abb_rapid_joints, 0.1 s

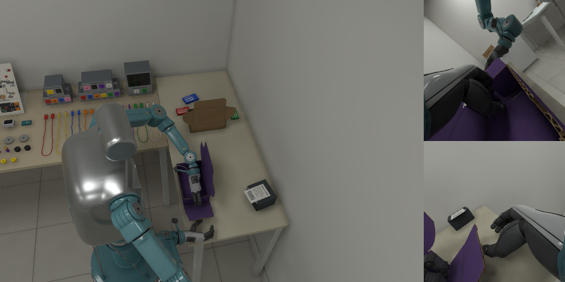R joints 43 56 -107 120 130 82 14, 399 -217 840, 74 56 -38, 60 -80 0, 44, tips 15 17 124, 21 76 125, 4 76 125. L joints 72 22 -103 85 -43 23 95, 405 -73 832, 1 -41 -91, 14 90 -40, 36, tips 15 -20 124, 21 -71 125, 4 -71 126. Torso joints 316. Base. Camera 60 -867 2387, 28 56 -78, 92 -38 6
T_ROB_R: MoveAbsJ [42.7,56.4,-107.0,120.4,130.0,81.8,13.7], vmax, fine, tool0;
T_ROB_R: g_MoveTo 44.1;
T_ROB_R: Set_thumb [15.0,16.9,124.3];
T_ROB_R: Set_index [20.9,76.0,125.3];
T_ROB_R: Set_middle [4.4,76.0,125.1];
T_ROB_L: MoveAbsJ [72.4,21.8,-103.4,84.7,-42.7,23.2,95.1], vmax, fine, tool0;
T_ROB_L: g_MoveTo 36.0;
T_ROB_L: Set_thumb [15.1,-20.3,124.3];
T_ROB_L: Set_index [21.4,-71.2,125.4];
T_ROB_L: Set_middle [4.3,-71.4,125.6];
Set_torso [316.1];
Set_base [0.0,0.0,0.0];

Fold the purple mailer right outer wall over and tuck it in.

T_ROB_R: MoveAbsJ [42.6,56.4,-107.0,120.4,130.0,81.8,13.7], vmax, fine, tool0;
T_ROB_R: g_MoveTo 43.9;
T_ROB_R: Set_thumb [15.1,16.9,124.5];
T_ROB_R: Set_index [21.2,75.2,125.2];
T_ROB_L: MoveAbsJ [77.5,21.7,-106.7,88.1,-42.9,21.2,100.0], vmax, fine, tool0;
T_ROB_L: g_MoveTo 35.8;
T_ROB_L: Set_thumb [15.1,-21.6,124.3];
T_ROB_L: Set_index [21.4,-71.4,125.3];
T_ROB_L: Set_middle [4.4,-70.9,125.6];
Set_base [0.0,-0.1,0.0];
